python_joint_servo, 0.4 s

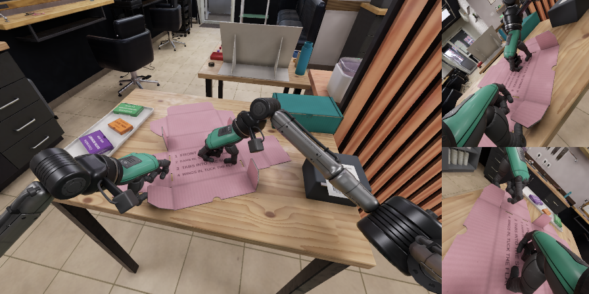R joints 53 25 -40 87 68 -78 -40, 543 -50 -4, 1 0 -100, 23 97 1, 17, tips 15 24 104, 17 68 105, 7 44 73, -9 41 64, -22 39 58. L joints 23 42 -24 130 41 -74 10, 454 118 21, 8 -5 -100, -81 58 -10, 28, tips 15 -17 107, 16 -77 108, 6 -44 74, -9 -40 66, -21 -39 59. Torso joints 202. Base. Head -6 34. Camera 161 -9 434, 72 -9 -69, -10 -99 2
right.servo_j([0.926, 0.437, -0.696, 1.527, 1.195, -1.360, -0.697])
right.gripper.move(0.017)
right.move_thumb(0.015, 0.024, 0.104)
right.move_index(0.017, 0.068, 0.105)
right.move_middle(0.007, 0.044, 0.073)
right.move_ring(-0.009, 0.041, 0.064)
right.move_little(-0.022, 0.039, 0.058)
left.servo_j([0.407, 0.725, -0.413, 2.263, 0.724, -1.283, 0.175])
left.gripper.move(0.028)
left.move_thumb(0.015, -0.017, 0.107)
left.move_index(0.016, -0.077, 0.108)
left.move_middle(0.006, -0.044, 0.074)
left.move_ring(-0.009, -0.040, 0.066)
left.move_little(-0.021, -0.039, 0.059)
torso.move(0.202)
base.move(0.000, 0.000, 0.000)
head.move(-0.106, 0.593)

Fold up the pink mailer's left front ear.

right.servo_j([0.915, 0.431, -0.705, 1.506, 1.190, -1.349, -0.709])
right.gripper.move(0.020)
right.move_thumb(0.016, 0.023, 0.106)
right.move_index(0.016, 0.071, 0.108)
right.move_middle(0.007, 0.044, 0.072)
right.move_ring(-0.010, 0.041, 0.065)
right.move_little(-0.021, 0.039, 0.058)
left.servo_j([0.569, 0.608, -0.508, 2.246, 0.676, -1.420, 0.250])
left.move_thumb(0.019, -0.018, 0.106)
